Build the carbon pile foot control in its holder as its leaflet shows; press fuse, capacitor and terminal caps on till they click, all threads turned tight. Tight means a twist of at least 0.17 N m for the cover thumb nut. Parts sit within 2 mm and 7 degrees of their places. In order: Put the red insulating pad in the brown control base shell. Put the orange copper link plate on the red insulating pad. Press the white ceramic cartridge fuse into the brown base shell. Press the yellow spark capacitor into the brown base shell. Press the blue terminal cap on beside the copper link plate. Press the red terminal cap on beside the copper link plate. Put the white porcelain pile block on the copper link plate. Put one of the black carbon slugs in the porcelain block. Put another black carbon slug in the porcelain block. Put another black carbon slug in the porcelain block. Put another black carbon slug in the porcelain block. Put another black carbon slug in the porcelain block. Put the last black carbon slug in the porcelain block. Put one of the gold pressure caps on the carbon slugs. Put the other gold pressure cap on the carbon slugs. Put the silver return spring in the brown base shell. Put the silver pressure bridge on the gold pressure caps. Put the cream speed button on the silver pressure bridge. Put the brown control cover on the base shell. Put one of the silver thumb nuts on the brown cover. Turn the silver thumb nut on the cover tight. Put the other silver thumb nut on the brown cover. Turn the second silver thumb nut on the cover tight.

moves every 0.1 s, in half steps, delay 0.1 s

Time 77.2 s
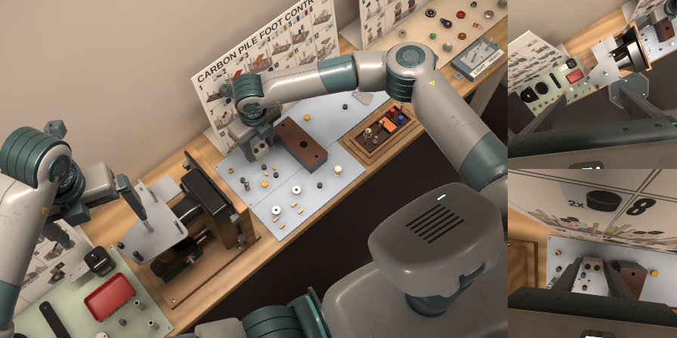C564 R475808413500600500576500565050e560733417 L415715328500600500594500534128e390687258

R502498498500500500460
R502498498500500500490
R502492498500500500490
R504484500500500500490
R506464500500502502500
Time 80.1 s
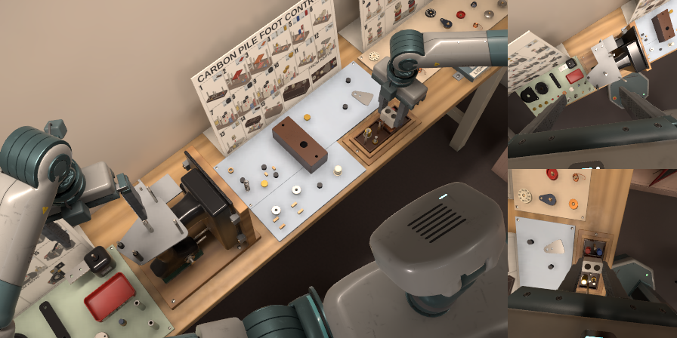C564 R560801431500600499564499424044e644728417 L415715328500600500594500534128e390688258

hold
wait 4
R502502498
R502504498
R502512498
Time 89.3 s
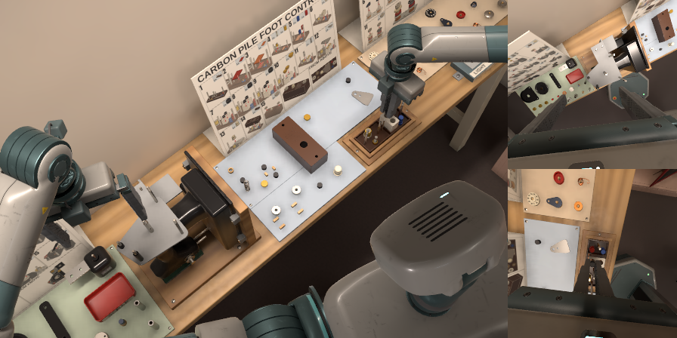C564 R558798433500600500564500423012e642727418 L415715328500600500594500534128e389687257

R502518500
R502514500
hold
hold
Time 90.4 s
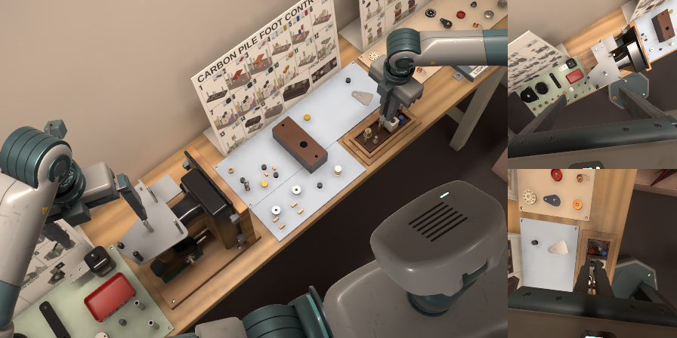C564 R558801433500600500564500423012e642729418 L415715328500600500594500534128e389687257

hold
hold
hold
R502498500500500500513
hold
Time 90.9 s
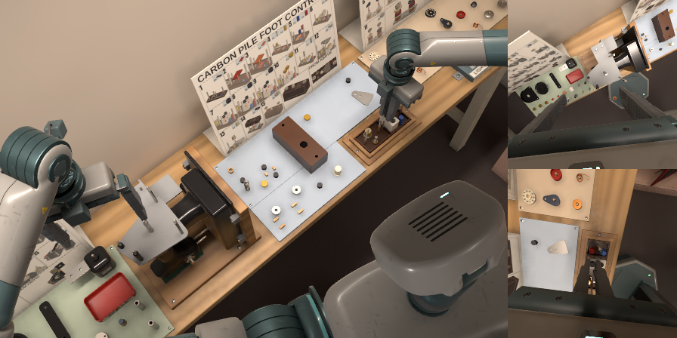C564 R558801433500600500564500423025e642729418 L415715328500600500594500534128e389687257

hold
hold
R502496498
R502490498
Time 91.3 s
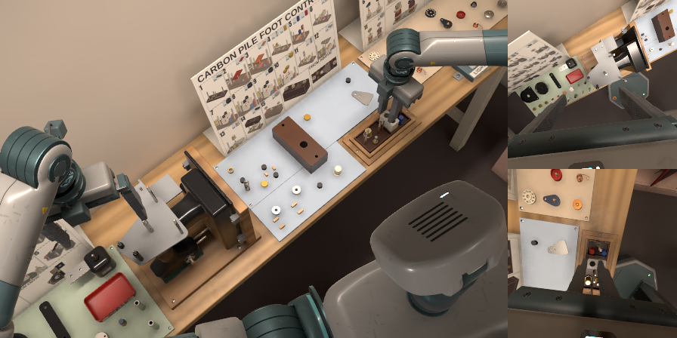C564 R558801433500600500564500423025e642729418 L415715328500600500594500534128e389687257

R500472498
R500452496
R491440489e494468504
R478440476e481464509
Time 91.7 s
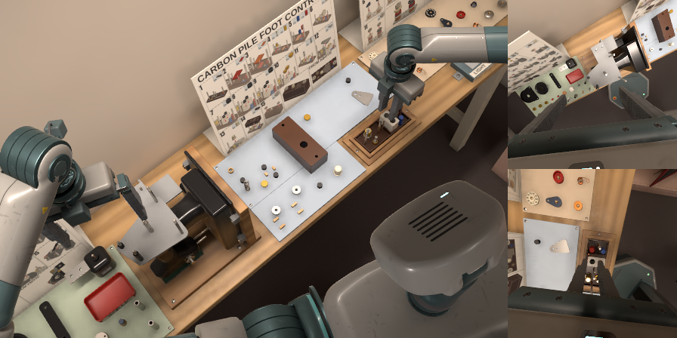C564 R558797433500600500564500423025e642727418 L415715328500600500594500534128e389687257

R461454459
R443472440
R428488425
R420498418
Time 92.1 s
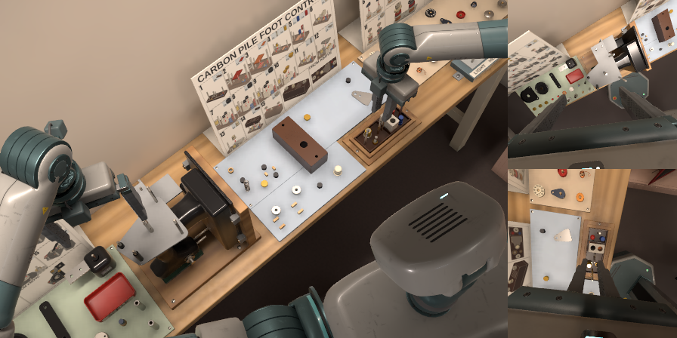C564 R550790424500600500564500423025e634722421 L415715328500600500594500534128e390687258

R415510412
R413522410
R413536410
R413544410
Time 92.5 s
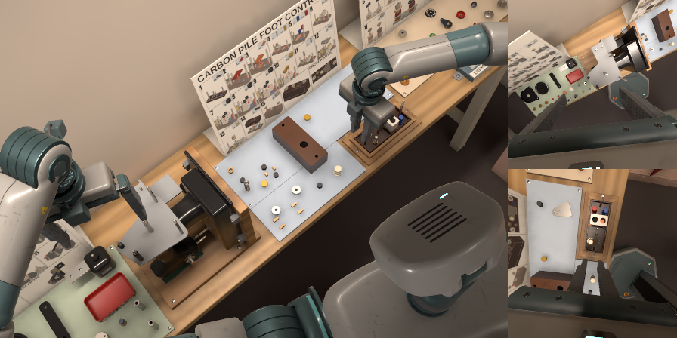C564 R537792412501600501564500423025e623724424 L415715328500600500594500534128e390687258

R413550408498498502500e390534508
R415552410
R422550416
R430544427
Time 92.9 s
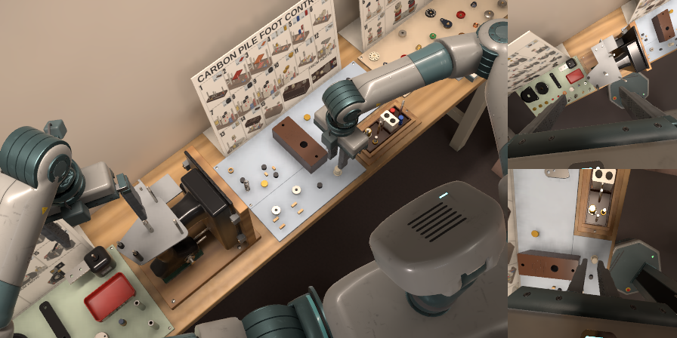C564 R521801396501600500564500424025e601730426 L415715328500600500594500534128e389687257

R448534444
R465524462
R482512479
hold
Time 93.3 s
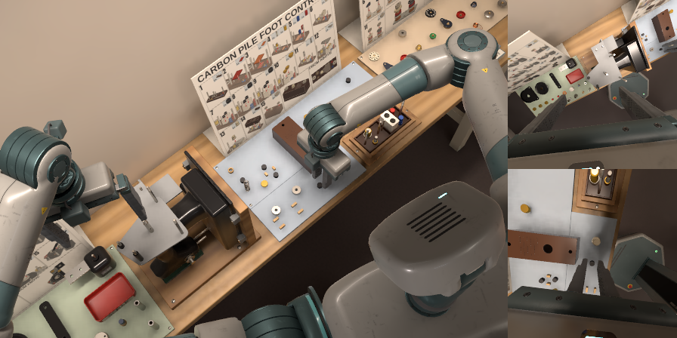C564 R514806389500600500564500424025e591734425 L415715328500600500594500534128e389687258

hold
hold
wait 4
R502502498
R502508498
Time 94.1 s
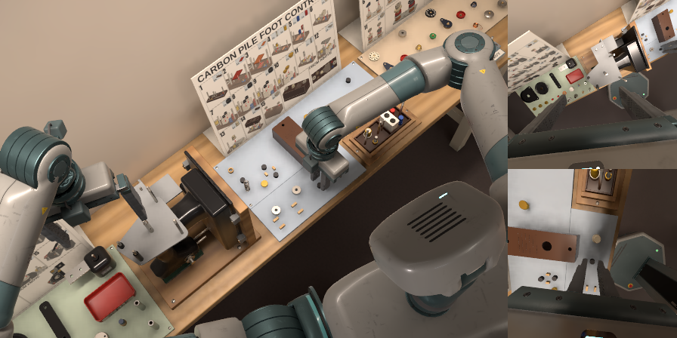C564 R514806389500600500565500424025e591735424 L415715328500600500594500534128e389687257

R502516498
R502522500
R502522500
R502518500
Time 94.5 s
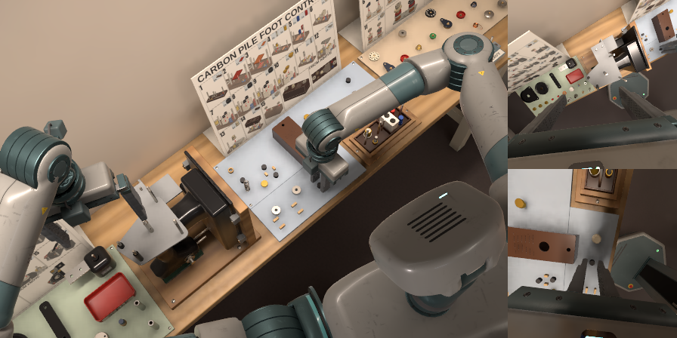C564 R514810389500600500565500424025e591737424 L415715328500600500594500534128e389687257

hold
hold
hold
hold
hold
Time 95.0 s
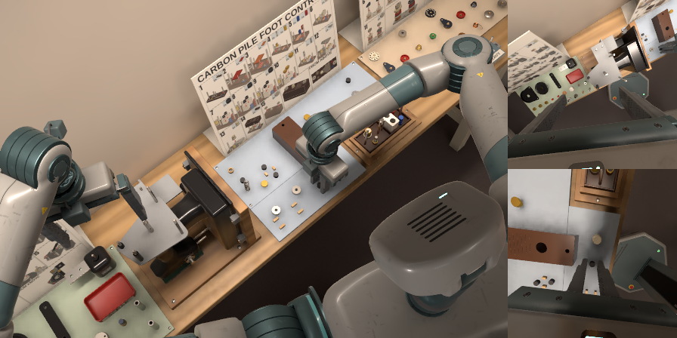C564 R514811389500600500565500424025e591738424 L415715328500600500594500534128e389687257

hold
hold
R502498500500502500475
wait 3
R502496500
R506490502
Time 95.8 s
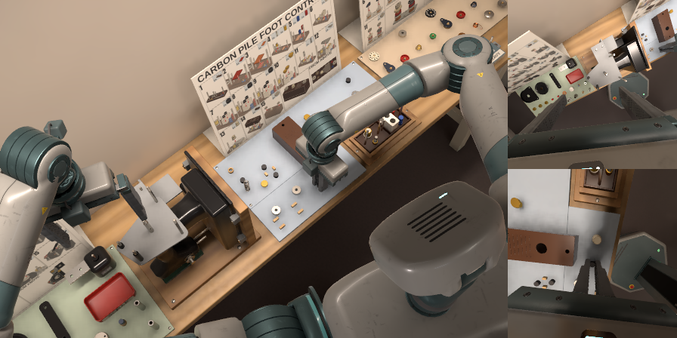C564 R514811389500600500564500423012e591738424 L415715328500600500594500534128e389687257

R515474511
R532454522
R549436538
R568424553
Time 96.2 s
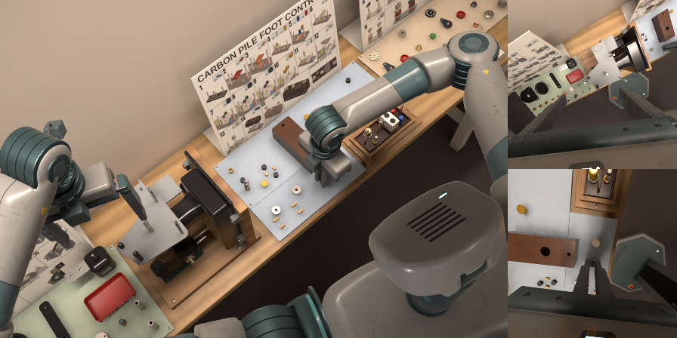C564 R516807391500600500564500423012e593736425 L415715328500600500594500534128e389687257

R581418564
R590416572
R592426573
R594442573e605458488
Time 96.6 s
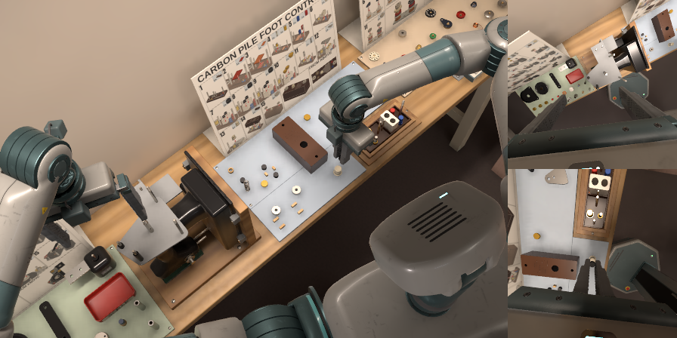C564 R531792403500600500564500423012e613725425 L415715328500600500594500534128e389687257

R592462575e607468484
R594480575
R594494575
R594502573
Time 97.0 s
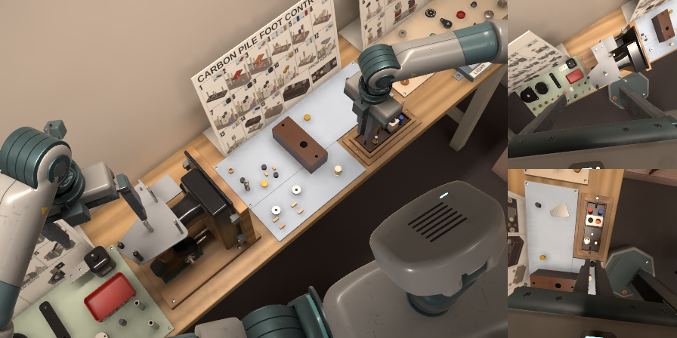C564 R543788414500600500564500423012e626722423 L415715328500600500594500534128e389687257

R588512572
R581526564
R566538551
R547544537
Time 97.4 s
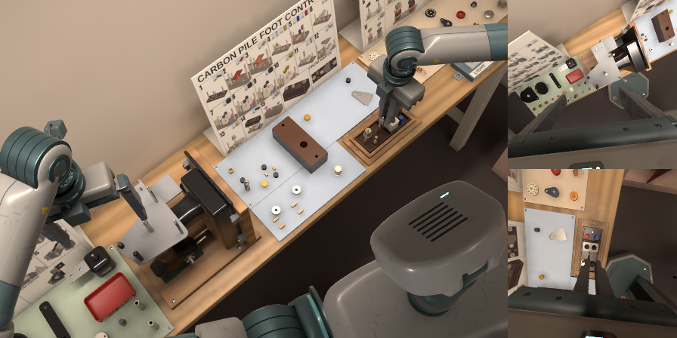C564 R558791426500600499564500423012e643724418 L415715328500600500594500534128e389687257

R530540522
R515528511
R506516504
R502508500
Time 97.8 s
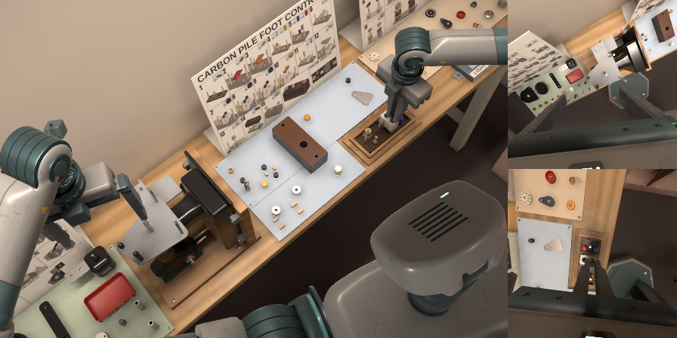C564 R562797429500600500564500423012e646727416 L415715328500600500594500534128e389687257

hold
R502500498
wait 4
R502500500
R502504500
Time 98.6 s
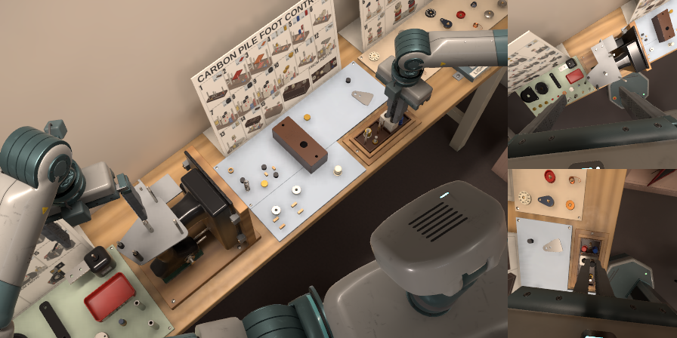C564 R562797429500600500564500423012e646727416 L415715328500600500594500534128e389687257

R502512498
R502518498
R502518498
R502512500
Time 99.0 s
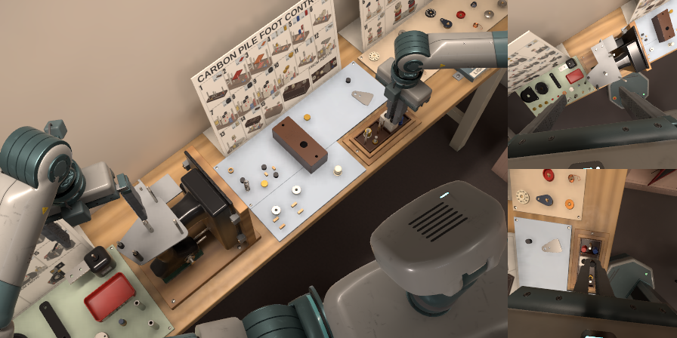C564 R562800429500600500564500423012e646728416 L415715328500600500594500534128e389687257

hold
R502502498
hold
hold
hold
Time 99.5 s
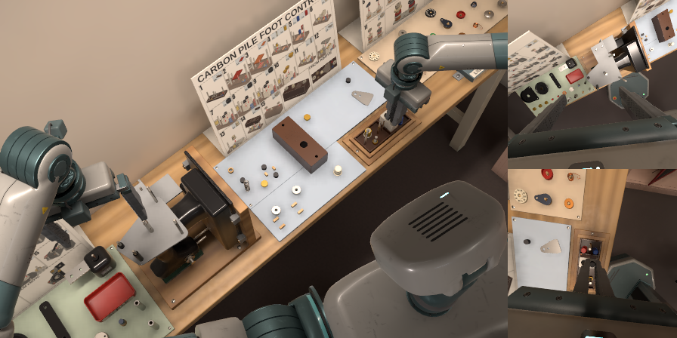C564 R562801429500600500564500423012e646729416 L415715328500600500594500534128e389687257

R502500500
R502502500
hold
hold
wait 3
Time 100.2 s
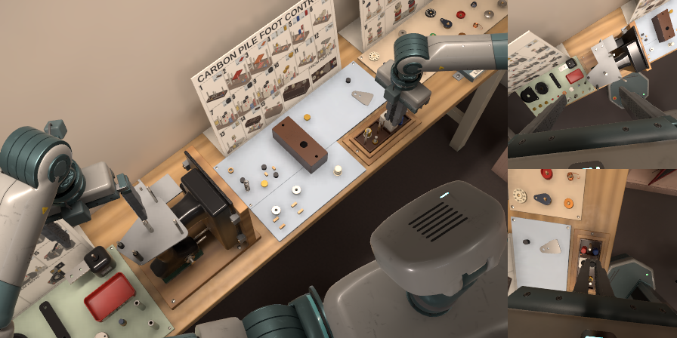C564 R562801429500600500564500423012e646729416 L415715328500600500594500534128e389687257

R500500498500500500513
hold
hold
hold
R502492498
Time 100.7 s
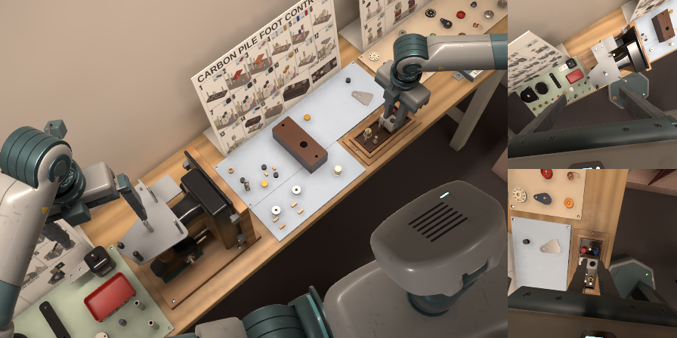C564 R562801429500600500564500423025e646729416 L415715328500600500594500534128e389687257

R502482498
R500462498500496500500
R494440496500494500500e494468504
R471432490500482500500e471462514
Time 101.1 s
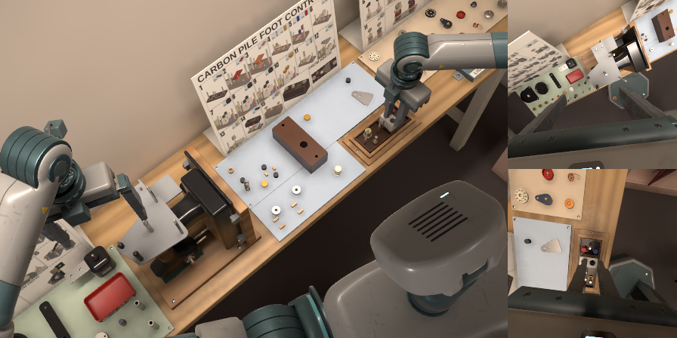C564 R562798429500600500565500424025e646727416 L415715328500600500594500534128e389687257

R438440481500464502500e440466525
R405460469500446500500
R377478461500432500500
R360490454500426500500
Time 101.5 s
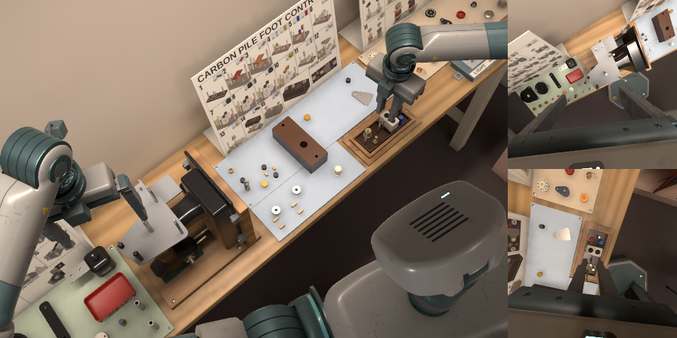C564 R554790427500600500576500435025e638723419 L415715328500600500594500534128e389687257

R352496453500422500500
R350498451500420502500
R348498451500420502500e343496514
R348502449500420502500
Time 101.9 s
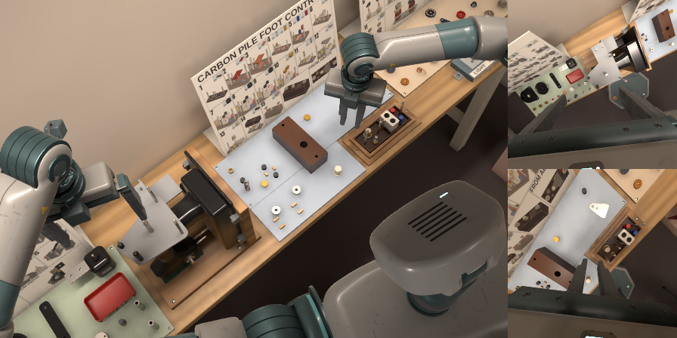C564 R530789420501600499596499472025e615723425 L415715328500600500594500534128e389687257

R348508449502420502500
R348524449502420502500
R346548451500420502500
R354568453500424502500
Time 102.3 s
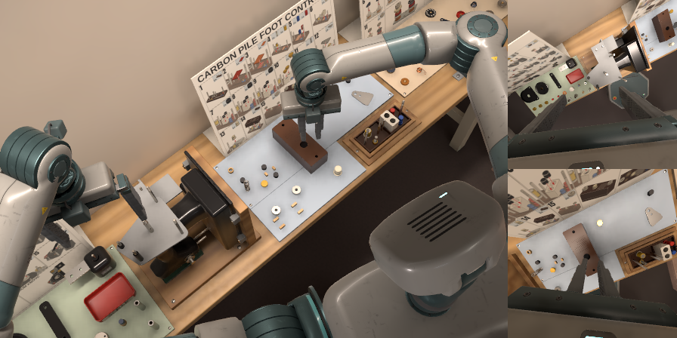C564 R502791411501600500597499523025e582724424 L415715328500600500594500534128e389687257

R367582458500428502500
R395574466502440502500
R428554475502456504500
R461532487502474504500
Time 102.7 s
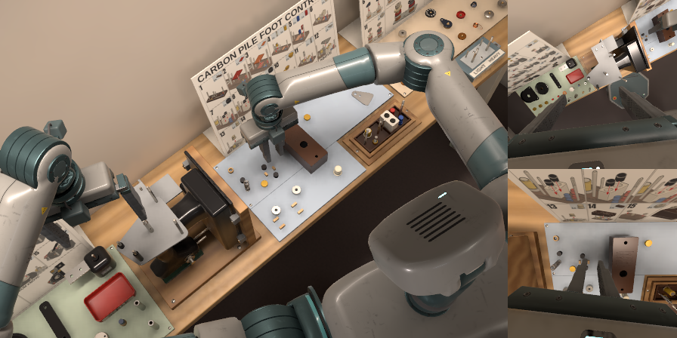C564 R481803404501600499582499558025e563731418 L415715328500600500594500534128e389687258

hold
R496506498500496502500
R500500498
hold
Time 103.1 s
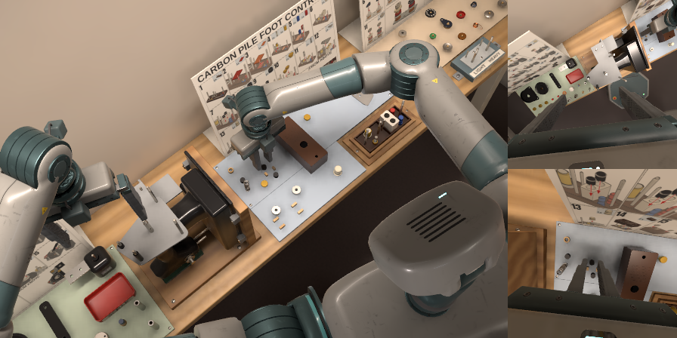C564 R478806404500600500577500564025e561732417 L415715328500600500594500534128e390687258

hold
hold
hold
R502502500
R502506500
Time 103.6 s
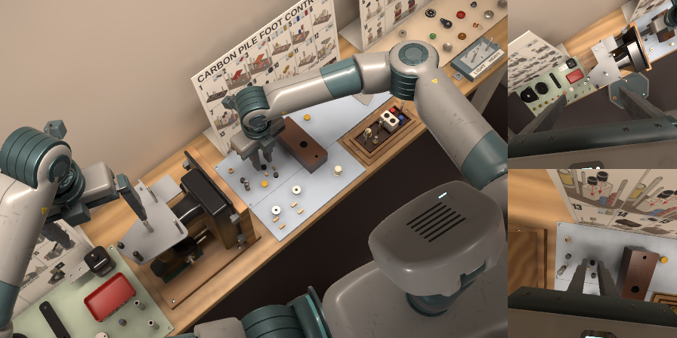C564 R477806403500600500577500564025e561732417 L415715328500600500594500534128e389687257

R502516500
R502522500
R502522500
R502516500
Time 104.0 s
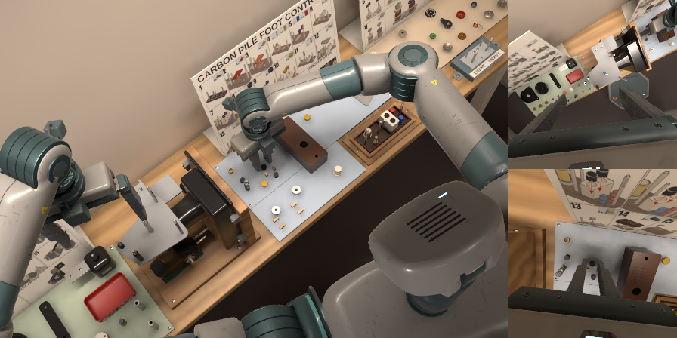C564 R477808404500600500577500564025e561733417 L415715328500600500594500534128e389687257

hold
R502504498
hold
hold
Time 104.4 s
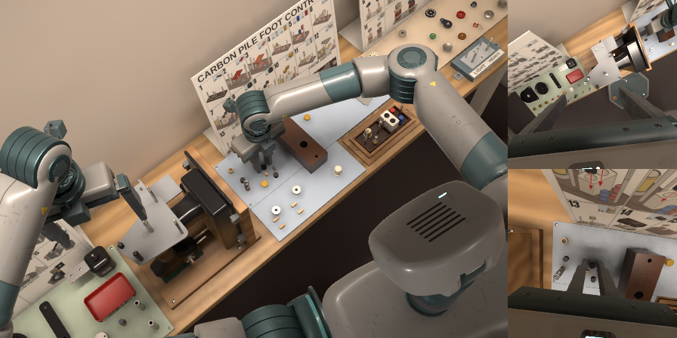C564 R477811404500600500577500564025e561735417 L415715328500600500594500534128e389687257

hold
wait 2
R502498500500500500475
hold
hold
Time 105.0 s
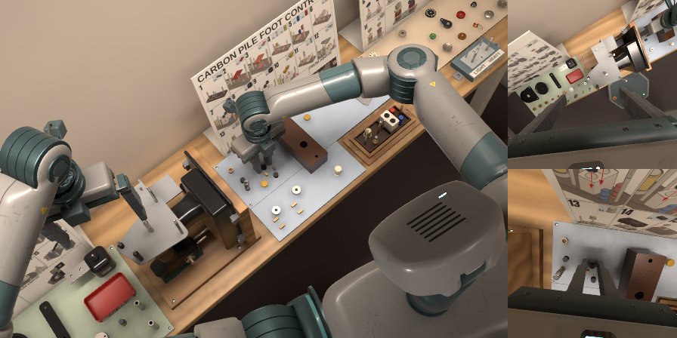C564 R477811404500600500577500564021e561735417 L415715328500600500594500534128e389687257

hold
R502492498
R502484498
R510466501500506500500
R525442508500514500500
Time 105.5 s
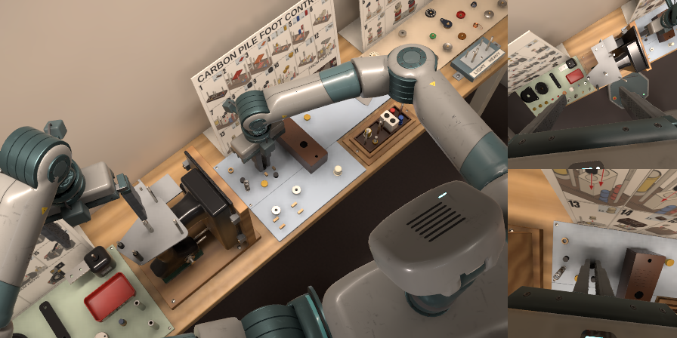C564 R477810404500600500577500564012e561734417 L415715328500600500594500534128e389687257

R551422518500530500500
R582412530500546500500
R611422538500560500500
R632444546500570500500
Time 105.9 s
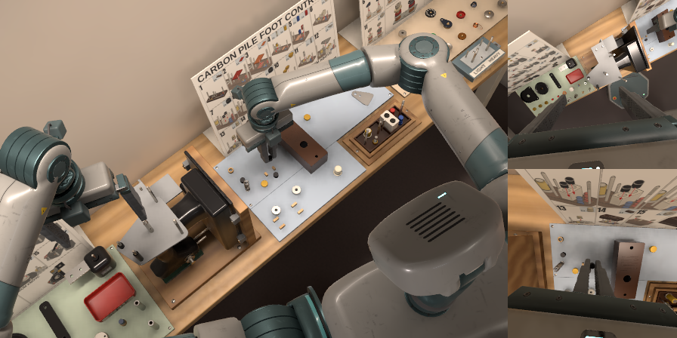C564 R484800406500600500585500553012e568728420 L415715328500600500594500534128e389687258

R642466550498574498500
R644484551498576498500
R646492551498576498500
R646498551500576498500
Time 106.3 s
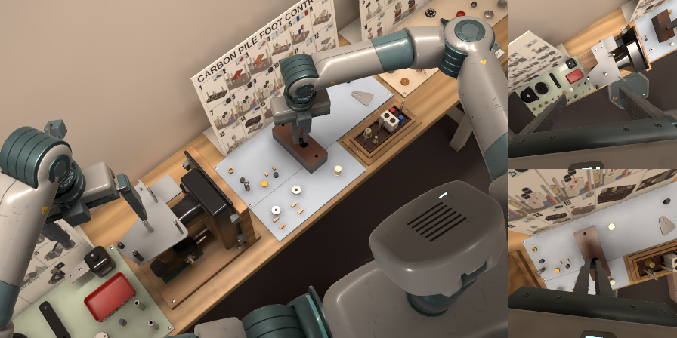C564 R508793415499600500599501511012e596725426 L415715328500600500594500534128e389687257

R648498551500576500500
R646498551500578500500
R646498551500578500500e639494482
R646500551500576498500
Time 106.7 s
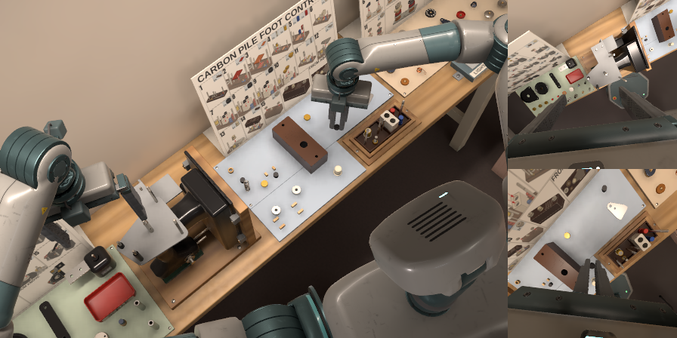C564 R528792423499600500596501473012e614725425 L415715328500600500594500534128e389687257

R638504548500574498500
R626514543498568500500
R601522535498556500500
R570526523500538500500
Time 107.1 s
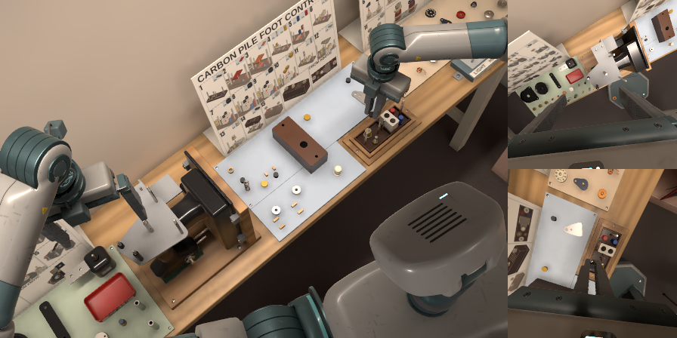C564 R550793431500600500577500436012e635725421 L415715328500600500594500534128e390688257

R539520513500522498500
hold
hold
R504500500502502500500
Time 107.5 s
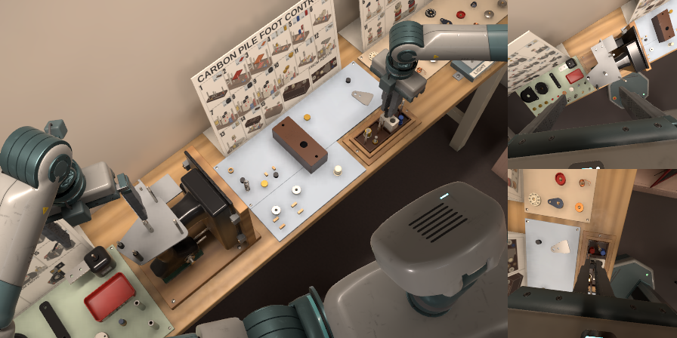C564 R559797434500600499565500424012e643727418 L415715328500600500594500534128e390687257

hold
hold
hold
hold
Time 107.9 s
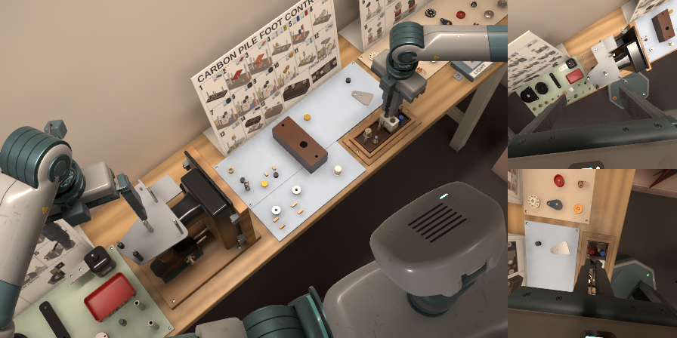C564 R559797434500600500564500423012e643727418 L415715328500600500594500534128e390687258

hold
hold
R500500498
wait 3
R500500498
R500504498
R500510498
R502516498
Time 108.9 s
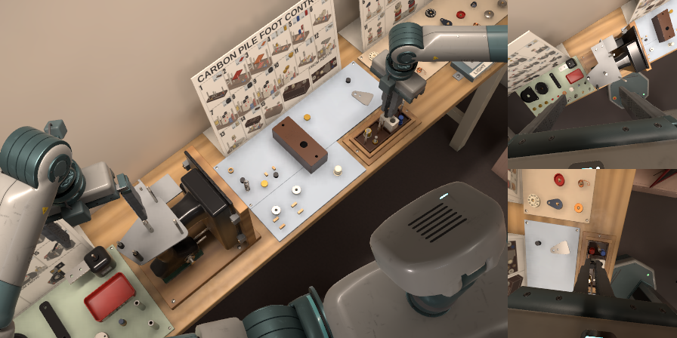C564 R559798434500600500564500423012e643727418 L415715328500600500594500534128e390687258

R502516498
R502512500
R502508500
hold
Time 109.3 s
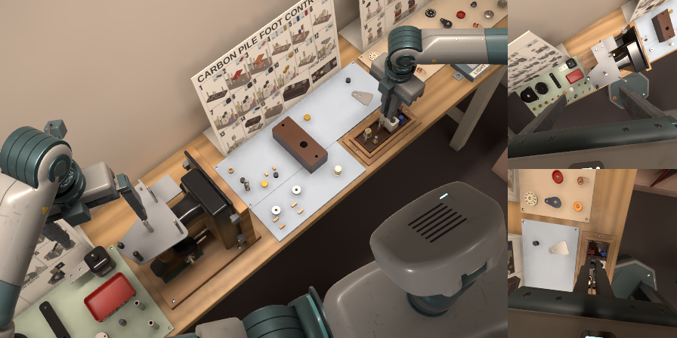C564 R559800434500600500564500423012e642728418 L415715328500600500594500534128e390687258

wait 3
R502500498
hold
R504500498
hold
R506500498
hold
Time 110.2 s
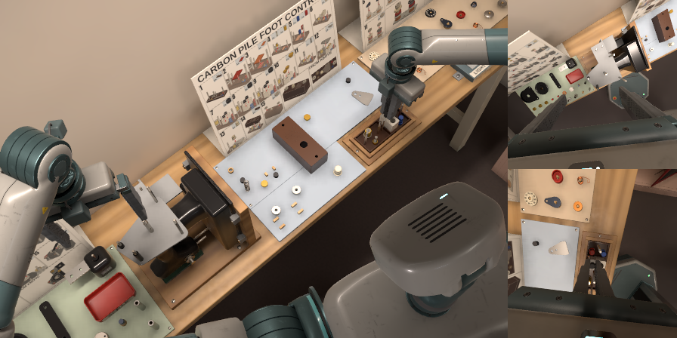C564 R559800434500600500564500423012e643729418 L415715328500600500594500534128e390687258

R502500500
hold
hold
hold
hold
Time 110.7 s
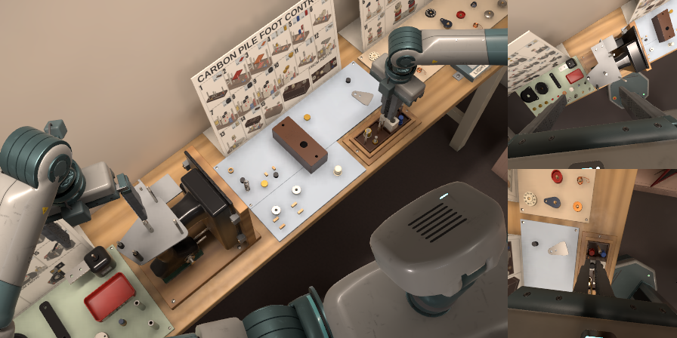C564 R559801434500600500564500423012e643729418 L415715328500600500594500534128e390687258

hold
hold
R502502498
hold
R500502500
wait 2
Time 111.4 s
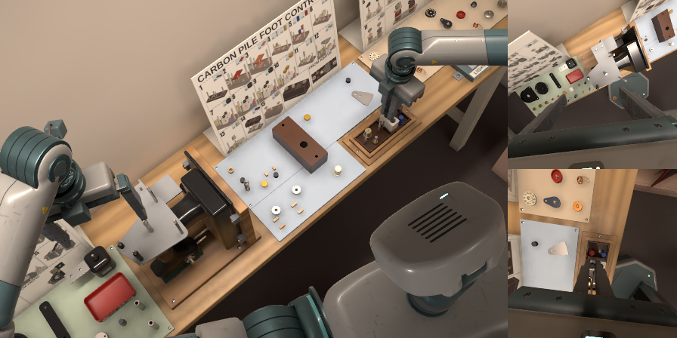C564 R559801434500600500564500423012e642729418 L415715328500600500594500534128e390687258

R502500498
hold
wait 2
R502498500500500500513
hold
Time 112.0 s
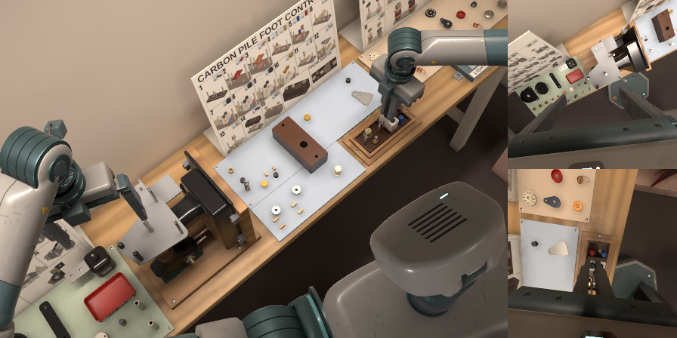C564 R559801434500600500564500423023e643729418 L415715328500600500594500534128e390687258

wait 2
R502498498
R502490498
R500480498500502500500
R494458494500506500500
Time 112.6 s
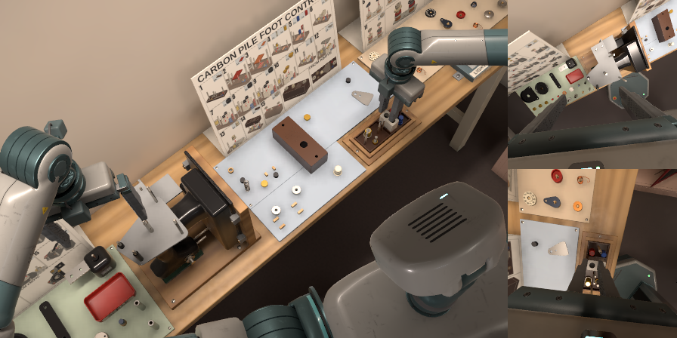C564 R559801434500600500564500423025e642728418 L415715328500600500594500534128e390687258

R481442487500514500500
R452436473500532502500e455464517
R423442458500552500500
R396460444500568500500
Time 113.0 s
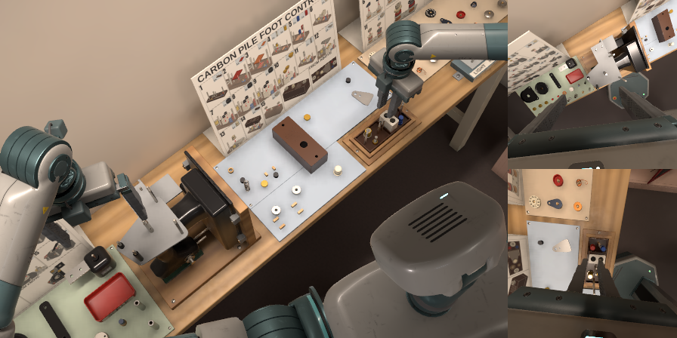C564 R555792431500600500555500417025e637724420 L415715328500600500594500534128e390687257

R377480433500576500500
R366492428500582500500
R362496426500584502500
R362498424500584502500
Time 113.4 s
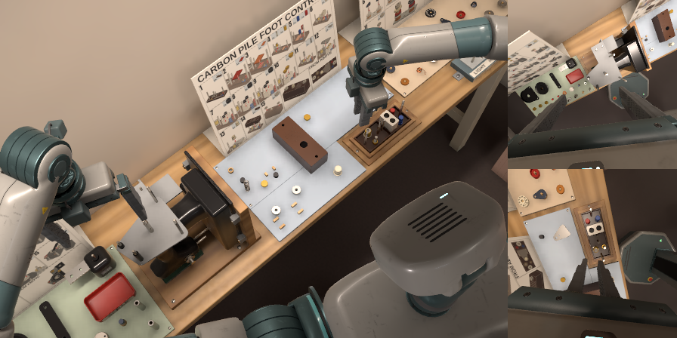C564 R537789423501600500522500402025e622723424 L415715328500600500594500534128e390687258

R362498424500584502500
R362506424500584502500
R362516424500584502500e351512489
R364540426500584502500e354522481
